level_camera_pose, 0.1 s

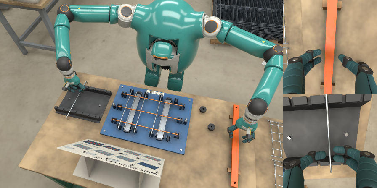R -417 988 718, 0 100 0, -96 0 27, 16, tips 0 -17 129, 12 16 131, -12 16 130. L 443 987 413, -4 99 -15, -96 0 26, 44, tips 0 31 145, 12 -30 147, -12 -30 147. Base. Camera 1045, -3 82 57, 100 4 0
R396747430500600500404500527016t500500500i500500500m500500500 L611747353496599485404500526044t500500500i500500500m500500500 B500500500

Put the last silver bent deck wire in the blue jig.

R396749429500600500404500527016
